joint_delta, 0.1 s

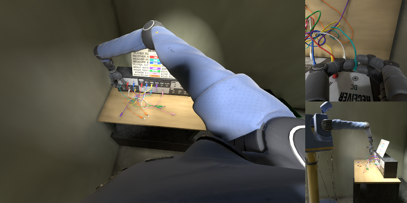R joints 92 1 -119 59 -71 15 86, 912 50 140, -3 -11 -99, 44 89 -11, 2, tips 0 -14 158, 15 9 160, -15 12 159. Torso joints 906. Head -19 53. Camera 129 -8 855, 57 -20 -80, -32 -95 1

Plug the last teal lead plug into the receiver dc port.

R503497494504503488498498t500518487i500483489m500484491 E501500
